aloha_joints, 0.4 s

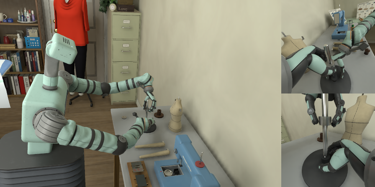R joints 72 10 -64 58 60 -26 68, 585 186 28, -11 71 -70, 96 26 11, 46, tips 13 10 104, 18 69 105, 4 69 105. L joints 62 37 -14 61 126 -114 18, 586 190 134, -43 -34 -84, -63 77 1, 27, tips 13 -20 105, 18 -59 105, 3 -60 106. Torso joints 206. Base. Camera 230 -1057 860, 22 88 -43, 98 -21 6
[1.088, 0.654, -0.239, 1.057, 2.199, -1.984, 0.307, 0.34, 0.013, -0.020, 0.105, 0.018, -0.059, 0.105, 0.003, -0.060, 0.106, 1.248, 0.173, -1.113, 1.008, 1.041, -0.452, 1.189, 0.57, 0.013, 0.010, 0.104, 0.018, 0.069, 0.105, 0.004, 0.069, 0.105, 0.206, 0.000, 0.000, 0.000]

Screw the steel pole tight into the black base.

[0.763, 0.742, -0.190, 1.725, 1.481, -1.503, 1.116, 0.34, 0.013, -0.019, 0.105, 0.018, -0.059, 0.105, 0.003, -0.060, 0.106, 1.251, 0.167, -1.125, 0.984, 1.062, -0.434, 1.159, 0.59, 0.003, 0.012, 0.103, 0.018, 0.069, 0.105, 0.003, 0.075, 0.106, 0.206, 0.000, 0.000, 0.000]
